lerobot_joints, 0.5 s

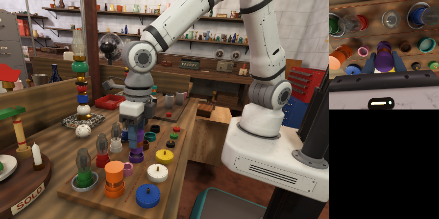R joints -49 29 106 0 46 39, 394 392 90, -1 -1 -100, 18 -98 0, 38. Torso joints 384. Camera 167 747 340, 37 -86 -35, -90 -42 9
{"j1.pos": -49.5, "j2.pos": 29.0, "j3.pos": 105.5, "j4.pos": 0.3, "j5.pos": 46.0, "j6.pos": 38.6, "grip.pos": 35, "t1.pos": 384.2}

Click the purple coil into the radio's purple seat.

{"j1.pos": -49.4, "j2.pos": 29.8, "j3.pos": 105.9, "j4.pos": 0.3, "j5.pos": 44.8, "j6.pos": 38.5, "grip.pos": 1, "t1.pos": 384.2}
